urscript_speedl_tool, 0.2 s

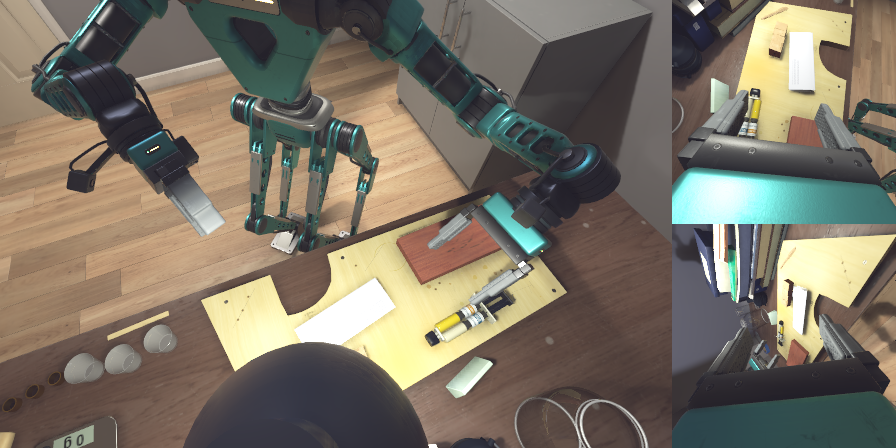R -196 386 241, 53 63 -57, -47 78 42, 94. L 171 482 208, -66 67 -34, -46 0 89, 94. Camera 603, -3 85 52, 100 4 0

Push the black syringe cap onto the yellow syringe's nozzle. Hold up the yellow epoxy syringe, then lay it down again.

halt
